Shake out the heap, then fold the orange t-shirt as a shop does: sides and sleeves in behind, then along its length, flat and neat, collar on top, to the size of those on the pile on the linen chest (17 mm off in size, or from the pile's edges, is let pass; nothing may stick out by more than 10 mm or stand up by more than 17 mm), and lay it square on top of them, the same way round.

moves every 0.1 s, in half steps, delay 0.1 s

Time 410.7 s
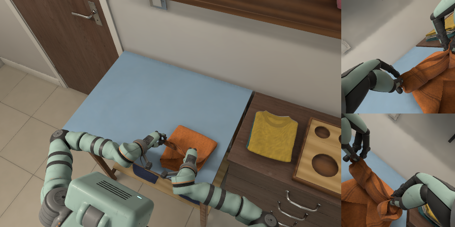C556 R495756366498593537539467586000t512533605i518540605m503541607e551742295 L467756383532593520452534419000t516451599i517444604m504468602e370733376

R520450531489502505500 L522450533489500507500
R522454535489500505500 L522452535489500507500
R523458539489500505500 L523456537489500505500
R525462540489500505500 L523462537491500505500
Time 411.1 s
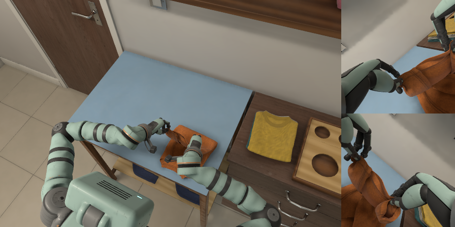C556 R500747374495596529540476588000t512533605i518540605m503540607e552733299 L471746390527596511451524416000t516451599i517444604m504468602e375724379

R520470533491500505500 L520470533493500505500
R515478524496500503500 L517478526494500503500
R509486511498500502500 L508486513
hold
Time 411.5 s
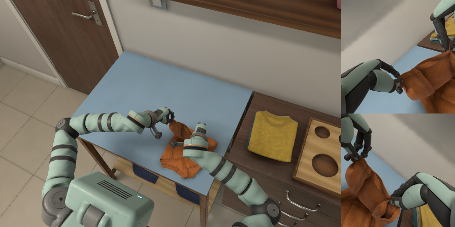C556 R504741381492597523541483590000t512533605i518541605m503540607e551728302 L475741397524597506450517415000t516451599i517444604m504468602e380720381

hold
R498496498
hold
hold
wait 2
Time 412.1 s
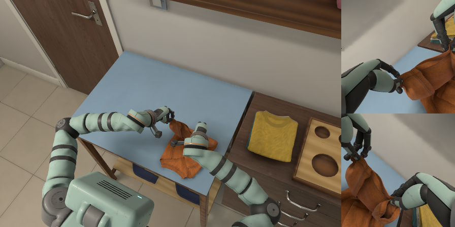C556 R504741381492597523541483590000t512533605i518540605m503540607e551727302 L475741398524597506450518415000t516451599i517444604m504468602e380720381

hold
B503500500
L500498500 B513499500
B526499500
L505504507 B537499500
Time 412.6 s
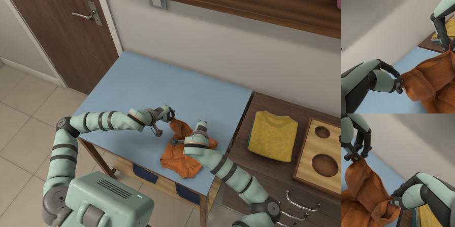C556 R506740384492597523541482589000t512533605i518540605m503540607e553728307 L478740401524597506450518415000t516451599i517444604m504468602e383720386

B545498500
B550498500
B549498500
B544498500
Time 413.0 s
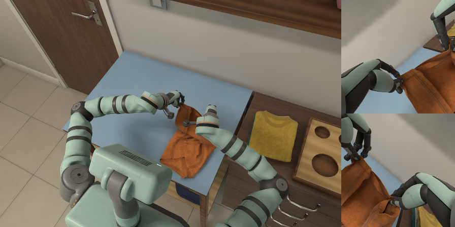C556 R516742402492597522541483590000t512533605i518541605m503540607e561728321 L488741419524597506450517415000t516451599i517444604m504468602e391720399

B535498500
B523499500
B510500500
hold
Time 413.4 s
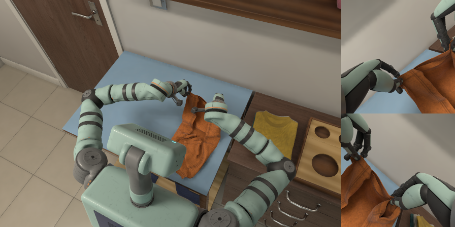C556 R523742414492597522541483590000t512533605i518540605m503540607e570727335 L495741431524597506450517415000t516451599i517444604m504468602e398719414

hold
hold
hold
hold
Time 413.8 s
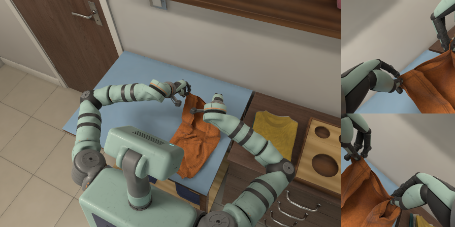C556 R522741413492597523541482589000t512533605i518540605m503540607e569727335 L494740430524597506450518415000t516451599i517444604m504468602e398720413

hold
hold
hold
hold
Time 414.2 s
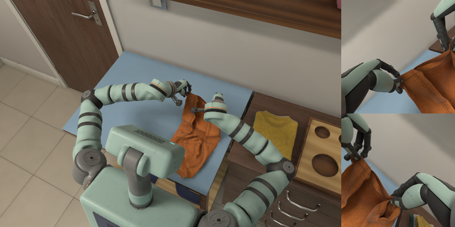C556 R523741413492597523541483590000t512533605i518540605m503540607e569727335 L494741430524597506450518415000t516451599i517444604m504468602e399720413

hold
R505502507498500502500 L505502507498500502500
R510506515496500503500 L512506516496500503500
R517510522494500503500 L517510522493500505500
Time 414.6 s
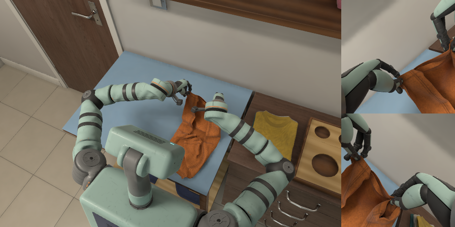C556 R524742415490597521541485590000t512533605i518540605m503540607e569728335 L495742432523597504450515415000t516451599i517444604m504468602e400720414

R521514527492500503500 L521516527491500505500
R522518531489500505500 L522520531489500507500
R522522533489500507500 L522524535489500507500t499496498i500508498m500501500
R522526533489500507500 L522526535489500507500t499493495i500510497m500502499
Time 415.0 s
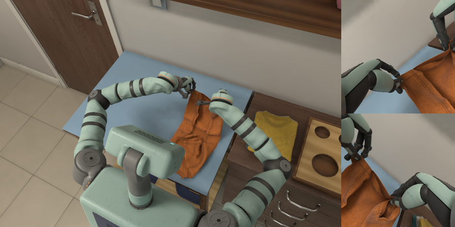C556 R528747422487598513541494591000t512534604i518541605m503540607e567729337 L500747439518598496449506414000t516451599i517444604m504468602e407722414

R522528531489500505500 L522528533491500507500t500490493i500512496m500503498
R520532529492500503500 L520532531491500505500t500487491i500514495m501504497
R516534528492500503500 L518536529491500505500t500484489i500516494m501505496
R515536526491500505500t506536478 L517538526493500505500t501482487i500518493m501505496
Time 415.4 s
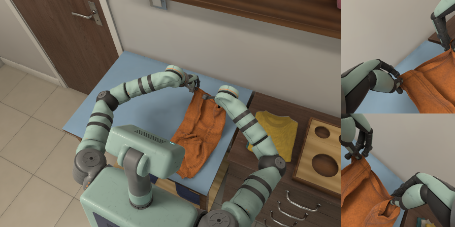C556 R532754428484598505541502591000t512534604i518541605m503540607e564730340 L504754446514598489449497414000t516451599i517444604m504469601e413723414

R515538524491500505500 L517536526493500505500m500503498
R517540522489500505500 L517538526491500505500
R515540520489500505500 L517538524491498505500
R513540520492500503500 L515540522491498505500
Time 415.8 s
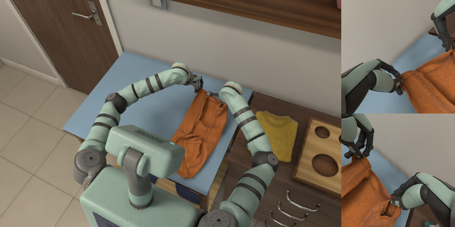C556 R536763434480598497541511591000t512534604i518541605m503540607e559731343 L508763452509598482449489415000t517450598i517444604m504472599e421726413

R514540518492502503500 L515540520493500505500
R512538514494502503500 L514538518494500503500
R509534511494500503500 L512534516494500503500
R507526507 L511526510496500503500
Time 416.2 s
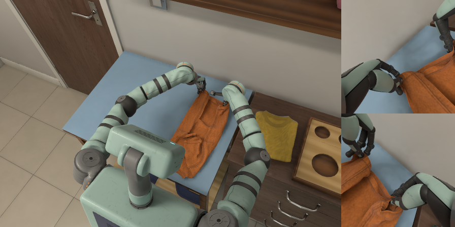C556 R539774439476597490541519589000t512534604i518541605m503540607e551733348 L512774458506596474450480416000t517450598i517444604m504472599e434729409

R506516503498500502500 L507516505
R502506500 L502506500t500488492i500514495m500500501
R500498498 L498500498t499495497i500509497m500497502
Lt498499500i500506499m500496503
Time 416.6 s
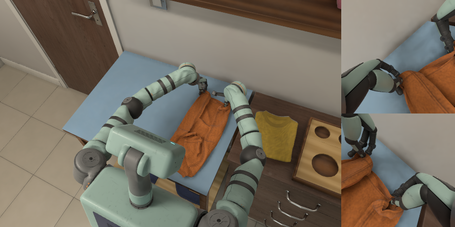C556 R540776440476596489540521589000t512534604i518541605m503540607e550733349 L513776459505596474450479416000t517450598i517444604m505471600e437729408

hold
hold
hold
L497494496
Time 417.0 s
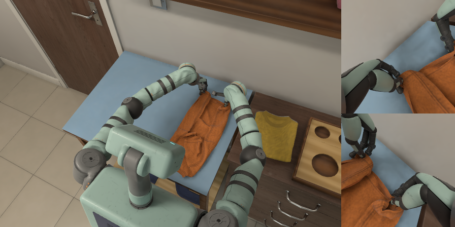C556 R540776440476596489540521589000t512534604i518541605m503540607e550733349 L513777459505596474450480416000t517451599i518444605m504468602e437729408

R499494496 L497494494
hold
hold
hold
R503498494 L498498498
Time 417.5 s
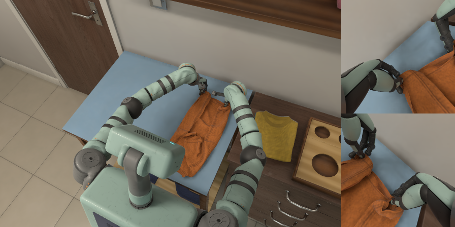C556 R540776440476596489540521589000t512534604i518541605m503540607e550733349 L513776458505596474450480416000t517451599i518444605m504468602e437729408

R507502495 L498500498
R509502495 L500500498
R509502495 L500502500
R509502495 L498502500
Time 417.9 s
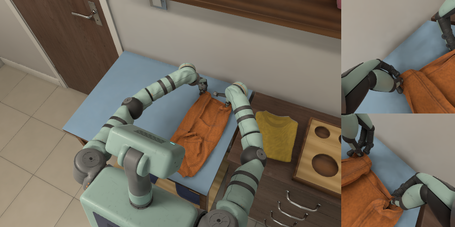C556 R542777439476596489540521589000t512534604i518541605m503540607e550733349 L513777459505596474450480416000t517451599i518444605m504468602e438729407

R509502495 L498500498500500502500
L496498497
hold
hold
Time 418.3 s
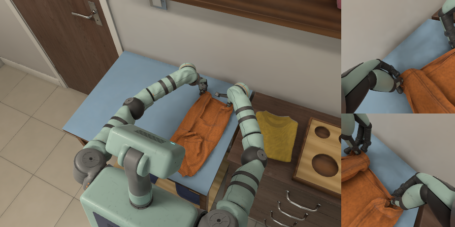C556 R543778439476596489540521589000t512534604i518541605m503540607e551733348 L513778459504596474450479416000t517451599i518444605m504468602e439729407

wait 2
R500496500500502498500t505532482i497479488m501488492 L500496500500500498500t497501500i500505498m500498500
R503496506t503514493i499496497m500502498 L503496504t496513504i500502500m499488503
R503496506t501493499i500512500m500514499 L503496504502500498500t496526505i500498500m500476504
R503494506502500498500t501484500i500518500m500517499 L503496504t496529505i500496501m499476504
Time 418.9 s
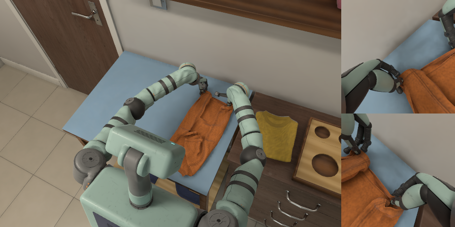C556 R544778440476596489541520589000t512535604i518542605m503541606e549733349 L513778460505596473450479416000t517452599i518444605m504467601e441729406

R503494504t501481501i500518500m500515499 L503494504502500498500t496526503m499481501
R504494503502500498500t500487501i500511500m500510500 L502494502502500498500t498513501m499490500
R504490503504500499500t500496501i500503500m500504500 L500492502504500499500t499504500m500495500
R504488503504500499500 L499490504504498497500t500499500
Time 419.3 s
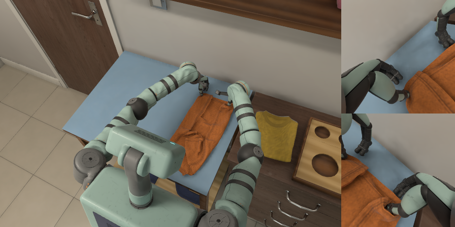C556 R545778442477597490541519589029t513518604i518561605m503560605e547731351 L515778462506597475450481416029t513483605i518440606m503441605e444727405

R504488503t500501500 L497488504
R504486501504500499500 L496484503504500499500
R505474495507496495500 L494472499508504497500
R508462487511492491500 L489462494513508496500
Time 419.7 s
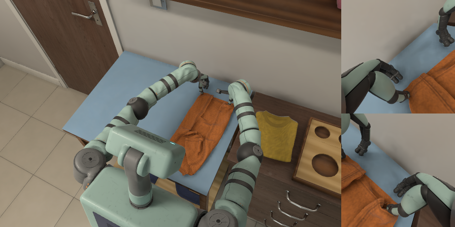C556 R546776444478597493541516590028t513519605i518560605m503560605e547730351 L515776464507597478450484415029t513481605i518440606m503440605e443727405

R511454479513488490500 L481454491515512494500
R516452474515486490500 L477450489517514494500
R518456468515484492500 L476454487517514494500
R521460462513484492500 L474462486513514494500
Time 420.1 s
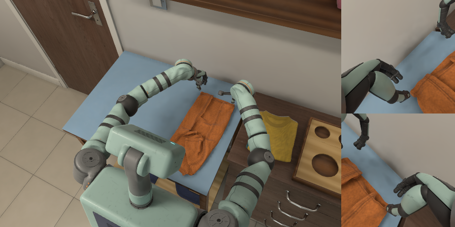C556 R549767441486599501535504594028t513519604i518560605m503560605e557732344 L512767464510599488443496418028t513481605i518440606m503440605e431727410

R523466453511484493500 L472468484511512493500
R521472448511484495500 L472470482511510493500e451496507
R519478450509486495500 L472478482509510495500m500501500
R516484458506488497500 L476486485506508497500
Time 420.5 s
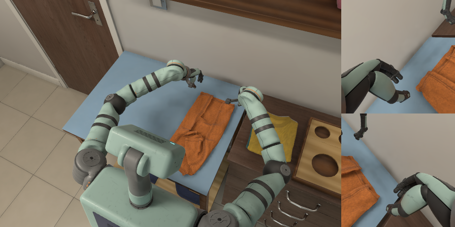C556 R555760430491599510521492597028t513519604i518560605m503560605e571734331 L506760461514599498435508425028t513481605i518440606m503440605e415727413

R509494475 L487492492504504499500
R503496492500498500500
hold
hold
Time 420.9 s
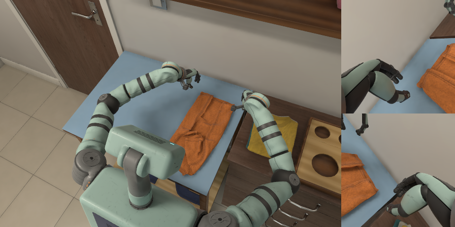C556 R557758426492599512517490598028t513519604i518560605m503560605e573734328 L503758460515599501433511427028t513481605i518440606m503441605e413727413

L499496496
hold
R495496493500498500500
R491498491500494500500
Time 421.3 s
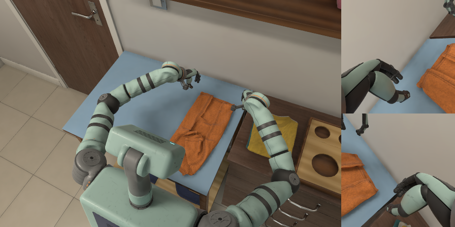C556 R556758426492599512517490598028t513519604i518560605m503560605e573734328 L503759460515599501433511427028t513481605i518440606m503441605e413727413

R486498486500488498500
R480496483498484498500
R475496478498480498500
R469498476498476498500
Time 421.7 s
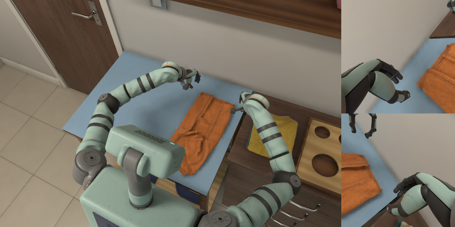C556 R554759424492599510509490599028t513519604i518560605m503560605e574735326 L503759460515599500433511427028t513481605i518440606m503441605e413727413

R465498475496472497500
R465498475496470497500
R467500475496472497500
R467500477496472497500
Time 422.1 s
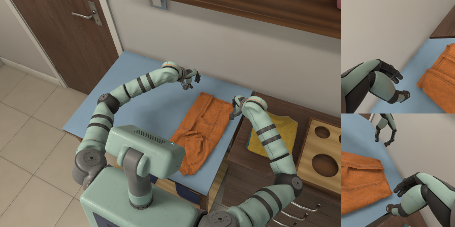C556 R546759418492600507486492599028t513519604i518560605m503560605e575735324 L503759460515599500433511427028t513481605i518440606m503441605e413727413

R464500479496470497500
R466500479496470497500
R466500481496472497500
R466500483496472497500
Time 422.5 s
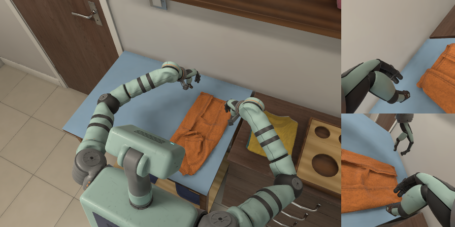C556 R538760414494600502464496593028t513519604i518560605m503560605e575736325 L503759460515599500433511427028t513481605i518440606m503441605e413727413

R466502483497470496500
R466504485499470496500
R466506485499472496500
R465510487497472496500
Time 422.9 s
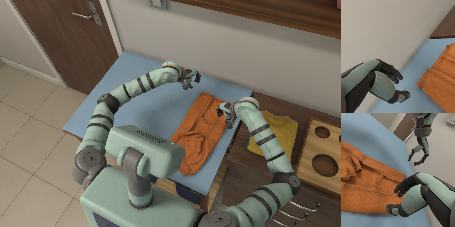C556 R531761410497600500444499583028t513519604i518560605m503560605e573736327 L503759460515599500433511427028t513481605i518440606m503441605e413727413

R465512489497470496500
R465514489499470494500
R467516492499472494500
R469520492497472496500
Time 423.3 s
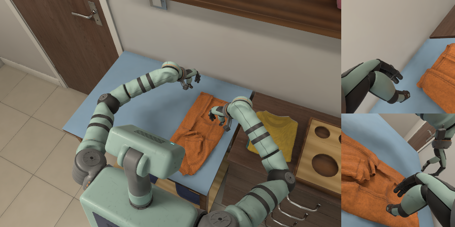C556 R525764408501600498429502570028t513519604i518560605m503560605e570737330 L503759460515599500433511427028t513481605i518440606m503441605e413727413

R473522494497474496500
R476526497499478494500
R480530497497486494500
R486536498497494496500
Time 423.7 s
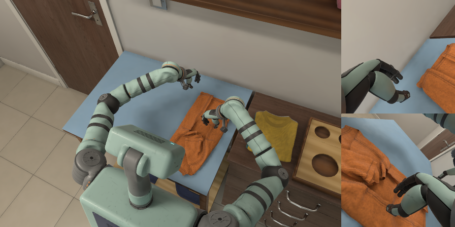C556 R518771408506600496416507553028t513519604i518560605m503560605e565740334 L503759460515599500433511427028t513481605i518440606m503441605e413727413

R490534499499498496500
R496528499
R498516498
hold
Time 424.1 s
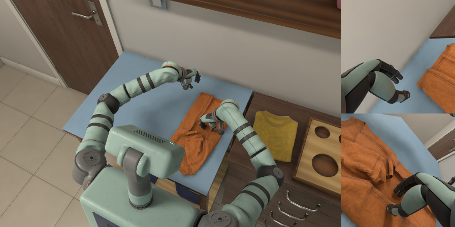C556 R517778408509599495415510552028t513519604i518560605m503560605e563743334 L503759460515599500433511427028t513481605i518440606m503441605e413727413

R500498498
R500498498
hold
hold
R502496498501502504500t500503500i500498500m500497500
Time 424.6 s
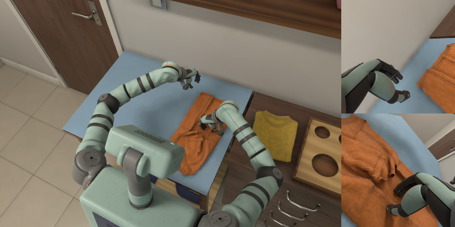C556 R517779408509599495415510552028t513519604i518560605m503560605e563743334 L503759460515599500433511427028t513481605i518440606m503441605e413727413

R506496497503502506500t500505500i500495500m500495500
R507498495502500502500m500495500
R505498495498500498500t500505500i500495500m500495500
R503496496499500496500t500504500i500495500m500495500
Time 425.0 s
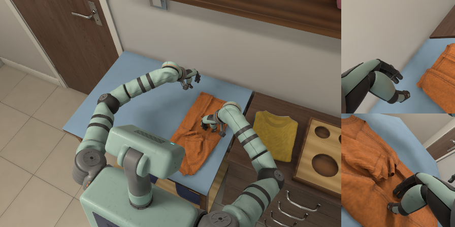C556 R518779407507600496415508553020t513523604i518556605m503555605e564744333 L503759460515599500433511427028t513481605i518440606m503441605e413727413

R503496496499500496500t500504500i500495500m500495500
R505496495497500496500t500504500i500495500m500495500
R505496495495500493500t500504500i500495500m500495500
R503498494495500491500t500504500i500495500m500494500
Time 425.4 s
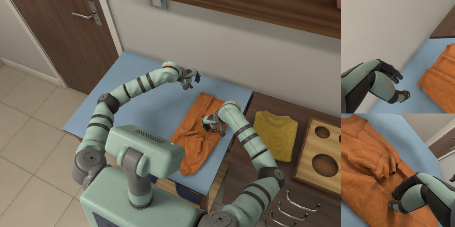C556 R519779407511599493416513552008t513528605i518549605m503549606e564742334 L503759460515599500433511427028t513481605i518440606m503441605e413727413

R503498496495500491500t500505500i500494500m500494500
Rt500505500i500494500m500494500
Rt500505500i500494499m500494499
Rt500505500i500494498m500494499
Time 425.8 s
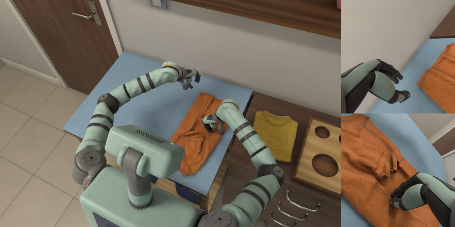C556 R519779407515598491416517552000t513533605i518543606m503541606e564741335 L503759460515599500433511427028t513481605i518440606m503441605e413727413

Rt500505500
Rt500507499
Rt501510497i499496499m501497499
Rt503523489i497487494m501493496
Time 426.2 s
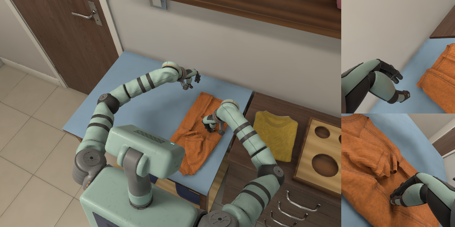C556 R519779406515598491416517552000t513535606i519542605m503538605e564741335 L503759460515599500433511427028t513481605i518440606m503441605e413727413

Rt505533480i496478488m501489493
Rt505535478i495475486m501488492
hold
Rt505530481
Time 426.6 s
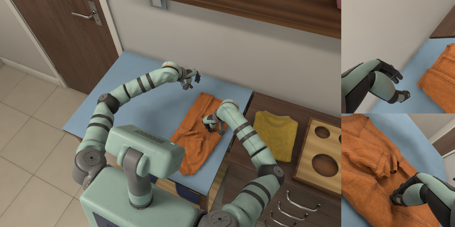C556 R519779406515598491416517552000t512544602i518539604m503537605e564741335 L503759460515599500433511427028t513481605i518440606m503441605e413727413

hold
R498494498498500498500
R498488498499500496500
R496486499499500496500
R494484501499498496500
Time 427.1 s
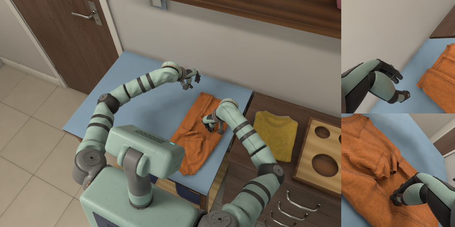C556 R519778406517598490417519552000t512545602i518539605m503537605e564740336 L503759460515599500433511427028t513481605i518440606m503441605e413727413

R492484503497498496500
R490484503497500496500
R487484504499500496500
R489488505499500496500
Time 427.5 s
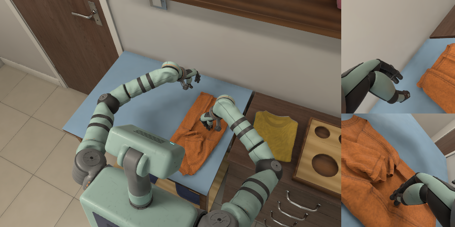C556 R517775408520597488417523551000t512545602i518539604m503537604e562737338 L503759460515599500433511427028t513481605i518440606m503441605e413727413

R492492501
Rt501492502i500503501m500505501
R498496498t500492502
Ri501502501
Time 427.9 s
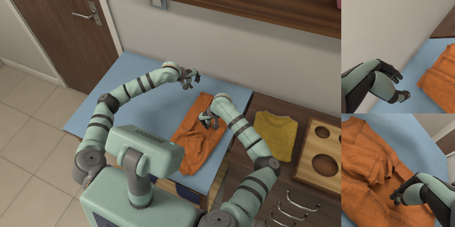C556 R516774408521597487417525551000t512543602i519542605m503538605e561735340 L503759460515599500433511427028t513481605i518440606m503441605e413727413

Rt499496500i501498499m500502500
Rt499496500i501498499m499502501
Rt498495500i501500500
Rt498497500i500501500
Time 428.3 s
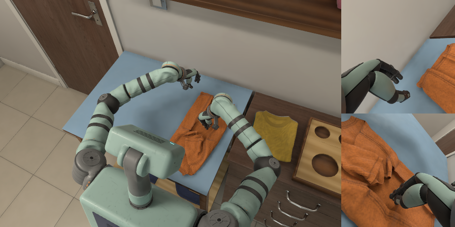C556 R516774408521597487417525551000t512542601i520541605m503539604e561735340 L503759460515599500433511427028t513481605i518440606m503441605e413727413

Ri500501500
Rt498498500i501500500
R501496496502500502500t498494501i502504501m499505502
R501496492503500504500t497485502i502512503m499513503
R501498490503500506500t497477502i502519504m499519502
R502498488503500506500t498479501i501520503m500516500
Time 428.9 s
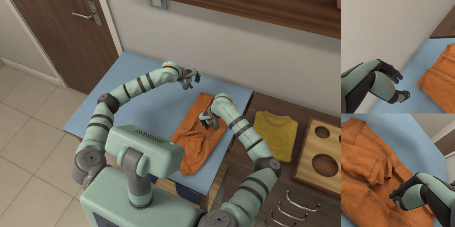C556 R516774408520597488417523551000t511538601i521542606m502542605e562736339 L503759460515599500433511427028t513481605i518440606m503441605e413727413

R502496488505500509500i499511500m501510499
R502498488507500509500t501495500i499508499
R502500486507500509500t502498501i499506499
R502500488505500509500t502500501i499506499
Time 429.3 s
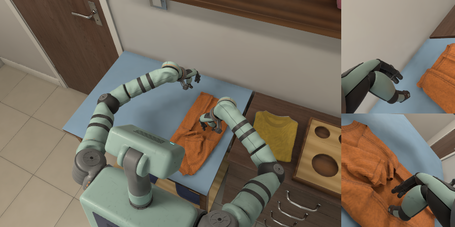C556 R516774406514599492416516551027t509518602i521557609m503559606e564739336 L503759460515599500433511427028t513481605i518440606m503441605e413727413

R500502488505500509500i499505499
R500506488505500509500t501501501i499504498
R501510490505500507500
R501512494503500506500i499502498
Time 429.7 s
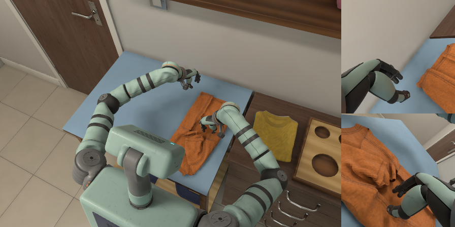C556 R516776403506600496415507552029t511518604i519561608m503559606e567743330 L503759460515599500433511427028t513481605i518440606m503441605e413727413

R499514496t501501501i499499498m501500500
R498512498
R500508498
hold
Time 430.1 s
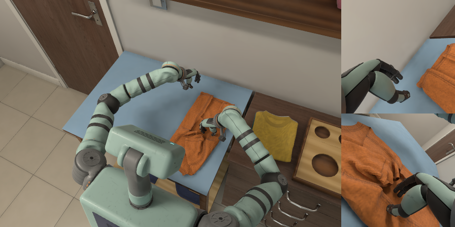C556 R516779403504600497415505552028t512519604i518560606m504559606e566745329 L503759460515599500433511427028t513481605i518440606m503441605e413727413

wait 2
Rt501500500
hold
R498498498
R498500498m499501500
Ri499499499
R500498498
Rm500501500
Rt501500499
hold
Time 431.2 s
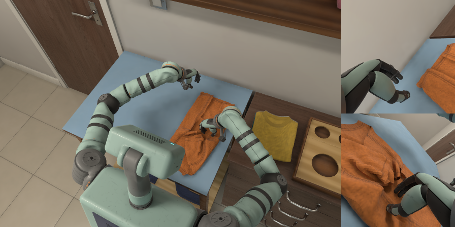C556 R516779403504600497415505552028t513519604i517559605m503560605e566746329 L503759460515599500433511427028t513481605i518440606m503441605e413727413

Ri501500501
Rt500499500i501501501
Rt500502500i500499500m500499500
R501500496502500502500t501514497i500492498m500495499
R503500494504500503500t502527491i499484495m501490497
R505500495t504533486i499479492m501487496
